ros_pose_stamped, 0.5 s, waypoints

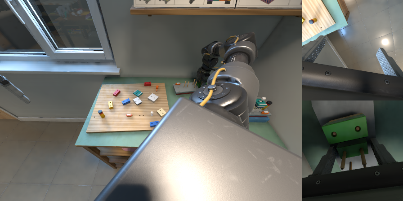R 210 -826 52, 0 0 -100, -72 70 0, 73. L 518 57 411, 0 0 -100, 0 100 0, 110. Base. Head -52 50. Camera 97 -61 661, 39 -50 -77, -79 -62 0
right_pose: {position: {x: 0.2103, y: -0.8256, z: 0.0515}, orientation: {x: -0.389, y: 0.921, z: 0.000, w: 0.000}}
right_gripper: {position: 0.0733}
left_pose: {position: {x: 0.5176, y: 0.0568, z: 0.4110}, orientation: {x: 0.000, y: -1.000, z: 0.000, w: 0.000}}
left_gripper: {position: 0.1100}
base: {forward: 0.0000, left: 0.0000, turn_left: 0.000}
head: {pan: -0.908, tilt: 0.878}

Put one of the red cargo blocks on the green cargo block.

right_pose: {position: {x: 0.2110, y: -0.8251, z: 0.0765}, orientation: {x: -0.390, y: 0.921, z: 0.000, w: 0.000}}
right_gripper: {position: 0.0762}
left_pose: {position: {x: 0.5177, y: 0.0569, z: 0.4110}, orientation: {x: 0.000, y: -1.000, z: 0.000, w: 0.000}}
